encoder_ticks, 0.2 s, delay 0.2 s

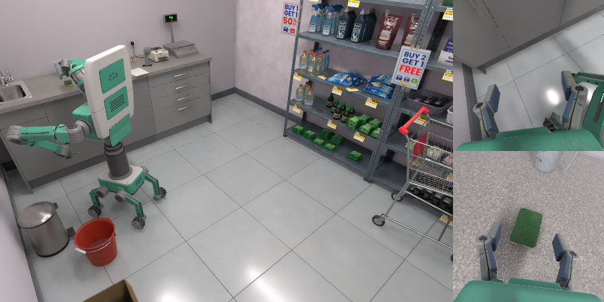R joints 129 34 52 68 84 68 66, 727 -448 999, 58 -40 -71, -56 -83 0, 88. L joints 96 24 31 129 -17 48 118, 379 87 565, 47 -57 -67, -77 -64 0, 102. Torso joints 103. Base. Camera -1434 1544 1955, 25 -78 -57, -95 -30 0
3517,2433,2634,2825,3003,2818,2799,88,3138,2320,2405,3514,1854,2597,3387,102,103,0,0,2048

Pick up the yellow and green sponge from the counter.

3469,2395,2616,2767,2990,2822,2856,88,3138,2320,2405,3514,1854,2597,3387,102,103,0,0,2048
